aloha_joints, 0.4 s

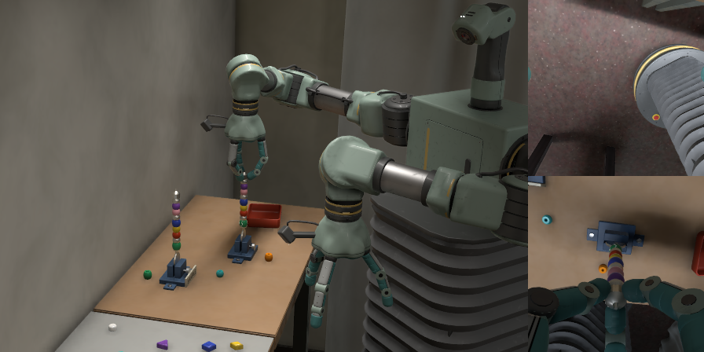R joints 81 83 -62 122 -132 136 -34, 339 -430 207, 0 0 -100, -92 -40 0, 11, tips 0 -14 146, 11 8 145, -12 7 145. L joints 102 36 -92 101 -117 114 -63, 495 170 202, 0 0 -100, 0 -100 0, 142, tips 0 82 147, 71 -41 147, -71 -41 147. Torso joints 332. Base. Camera 1225 1135 844, -49 -81 -34, -86 51 2
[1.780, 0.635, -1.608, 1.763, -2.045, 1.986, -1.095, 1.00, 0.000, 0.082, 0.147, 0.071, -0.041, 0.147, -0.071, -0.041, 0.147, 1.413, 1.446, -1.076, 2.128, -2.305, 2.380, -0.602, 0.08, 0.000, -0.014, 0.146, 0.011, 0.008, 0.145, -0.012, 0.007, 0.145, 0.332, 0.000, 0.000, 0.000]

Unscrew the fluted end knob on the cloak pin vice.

[1.780, 0.635, -1.608, 1.764, -2.045, 1.986, -1.094, 1.00, 0.000, 0.082, 0.147, 0.071, -0.041, 0.147, -0.071, -0.041, 0.147, 1.491, 1.452, -1.161, 2.128, -2.283, 2.354, -1.679, 0.00, 0.000, 0.000, 0.138, -0.004, -0.003, 0.135, 0.005, -0.003, 0.134, 0.332, 0.000, 0.000, 0.000]
